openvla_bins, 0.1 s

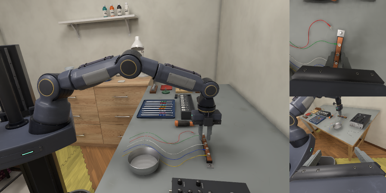R -422 136 276, 68 31 66, 57 34 -75, 110. L 259 175 730, 6 94 34, 99 -3 -11, 22. Camera 465, -7 -94 -34

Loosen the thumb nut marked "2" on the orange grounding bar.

128 128 128 128 128 128 255 128 128 128 128 128 128 1
